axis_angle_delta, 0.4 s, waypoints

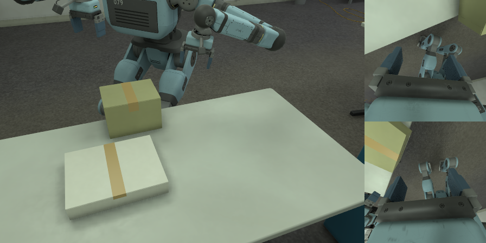R 535 95 325, 0 0 -100, 0 -100 0, 94. L 376 449 212, -1 -16 -99, 26 -95 15, 94. Camera 1268 813 655, -72 -34 -61, -43 90 1

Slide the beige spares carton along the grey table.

right position: 0.0 0.0 0.0
left position: 8.0 -8.8 -0.5; rotation: 0.81 0.06 0.59 8.0
